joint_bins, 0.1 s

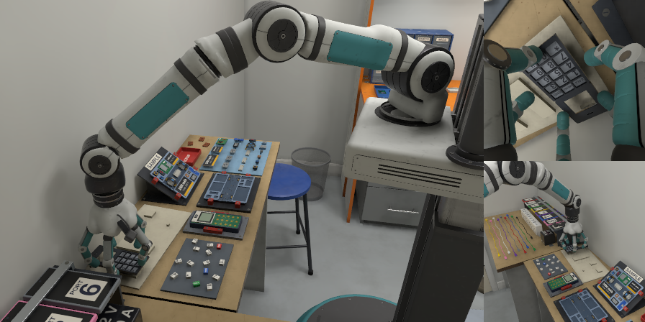R joints -39 67 60 0 52 32, 595 436 48, 0 0 -100, 99 12 0, 89, tips 0 -52 146, 46 -15 146, 32 41 146, -33 41 147, -46 -15 146. Torso joints 749. Base. Camera 86 924 637, 35 -81 -47, -92 -40 0

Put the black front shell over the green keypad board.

128 127 128 128 129 128 120 128 128 128 128 128 128 128 128 128 128 128 128 128 128 128 128 128 128 128
